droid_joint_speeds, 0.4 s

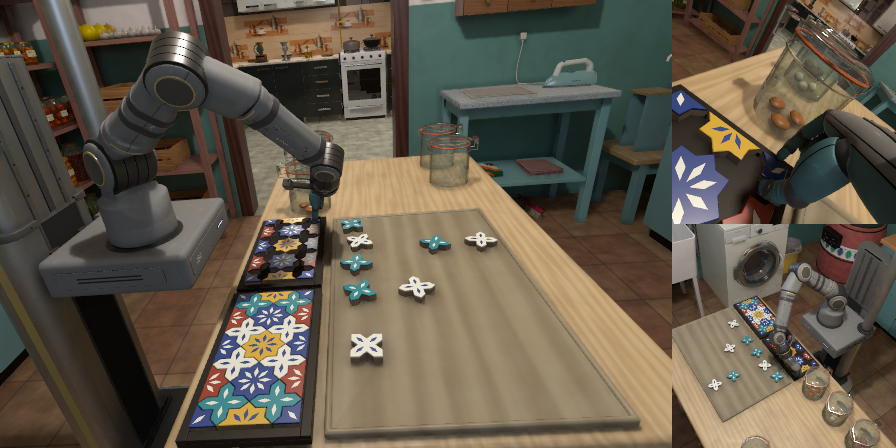R joints 34 49 47 108 12 43 -91, 399 157 810, -20 7 -98, 2 100 7, 16, tips 13 20 104, 13 59 105, 6 37 56. Torso joints 507. Base. Camera 491 -727 1223, -4 90 -44, 100 1 -8

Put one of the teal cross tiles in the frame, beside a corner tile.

[0.06, -0.14, 0.08, 0.03, 0.05, 0.10, 0.05, 0.80, 0.000, 0.000, 0.000, 0.000, 0.000, 0.000, 0.000, 0.000, 0.010, 0.000, 0.000, 0.000, 0.000]
